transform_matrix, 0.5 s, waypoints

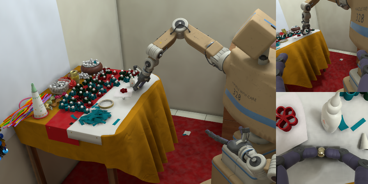R 397 -631 2, 26 -43 -86, -86 -51 0, 11, tips 0 -15 130, 0 13 130. L 304 106 131, -16 -99 -7, -98 16 -13, 126, tips 0 75 146, 0 -74 147. Camera 945 878 869, -30 -82 -49, -92 38 -8
right matrix: 0.437 -0.862 0.256 0.397 -0.745 -0.507 -0.433 -0.631 0.503 -0.002 -0.864 0.002; gripper: 0.011; thumb: 0.000 -0.015 0.130; index: 0.000 0.013 0.130
left matrix: -0.135 -0.978 -0.156 0.304 -0.048 0.164 -0.985 0.106 0.990 -0.126 -0.069 0.131; gripper: 0.126; thumb: 0.000 0.075 0.146; index: 0.000 -0.074 0.147

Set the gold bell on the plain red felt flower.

right matrix: 0.438 -0.862 0.256 0.400 -0.746 -0.507 -0.433 -0.631 0.503 -0.001 -0.864 0.021; gripper: 0.000; thumb: 0.000 -0.013 0.129; index: 0.000 0.009 0.128
left matrix: -0.135 -0.978 -0.157 0.304 -0.048 0.164 -0.985 0.106 0.990 -0.126 -0.069 0.131
